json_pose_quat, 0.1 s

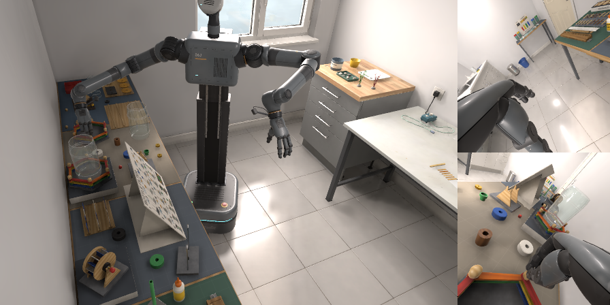R 282 -658 86, 5 2 -100, 90 43 6, 0, tips 17 41 123, 24 51 125, 6 50 124, -13 40 66. L 544 340 271, 0 1 -100, -87 -50 0, 96, tips 17 13 122, 29 -106 123, 6 -107 125, -18 -107 121. Base. Camera 1754 146 1143, -80 -1 -61, -6 100 6
{"right": {"position": [0.282, -0.658, 0.086], "rotation": [0.016, 0.532, 0.846, 0.025], "gripper": 0.000, "thumb": [0.017, 0.041, 0.123], "index": [0.024, 0.051, 0.125], "middle": [0.006, 0.050, 0.124], "ring": [-0.013, 0.040, 0.066]}, "left": {"position": [0.544, 0.340, 0.271], "rotation": [0.002, -0.865, 0.502, 0.004], "gripper": 0.096, "thumb": [0.017, 0.013, 0.122], "index": [0.029, -0.106, 0.123], "middle": [0.006, -0.107, 0.125], "ring": [-0.018, -0.107, 0.121]}, "base": [0.000, 0.000, 0.000]}

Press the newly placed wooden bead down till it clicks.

{"right": {"position": [0.281, -0.657, 0.080], "thumb": [0.018, 0.051, 0.120], "index": [0.024, 0.045, 0.123], "middle": [0.006, 0.046, 0.122], "ring": [-0.013, 0.040, 0.063]}}
